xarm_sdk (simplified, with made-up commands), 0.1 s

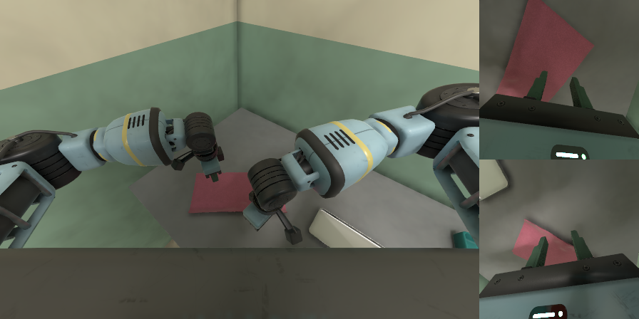R 310 -69 112, 6 -6 -100, -68 73 -8, 46. L 466 93 106, 11 -1 -99, 93 35 10, 45. Base. Head 0 52. Camera 154 0 572, 62 0 -78, 0 -100 0
right.set_servo_cartesian([309.8, -69.5, 112.3, -175.2, -0.1, -137.0])
right.set_gripper_position(356)
left.set_servo_cartesian([466.1, 93.3, 106.3, 174.3, 2.8, 110.5])
left.set_gripper_position(349)
base.move(0.0, 0.0, 0.0)
head.move(0.0, 51.7)

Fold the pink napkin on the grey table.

right.set_servo_cartesian([315.9, -51.2, 112.9, -176.2, 0.1, -146.5])
right.set_gripper_position(379)
left.set_servo_cartesian([489.8, 65.2, 110.6, 175.9, 2.8, 108.7])
left.set_gripper_position(387)
base.move(0.0, -0.1, 0.0)
head.move(-0.1, 51.7)
